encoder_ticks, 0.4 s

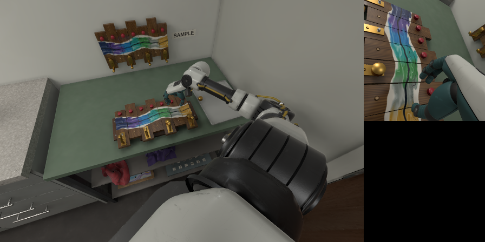R joints -2 56 100 69 -59 -22, 434 -437 89, 0 0 -100, 89 46 0, 48, tips 15 15 124, 24 78 126, 6 78 125, -10 40 65, -21 39 58. Torso joints 441. Base. Head -48 54. Camera 41 -60 685, 40 -43 -81, -74 -67 0
2030,2681,3186,2835,1373,1792,48,15,15,124,24,78,126,6,78,125,-10,40,65,-21,39,58,441,0,0,2048,1507,2662

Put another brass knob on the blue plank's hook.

2085,2692,3015,2827,1417,1812,48,15,15,124,24,78,126,6,78,125,-10,40,66,-21,39,60,441,0,0,2048,1507,2662
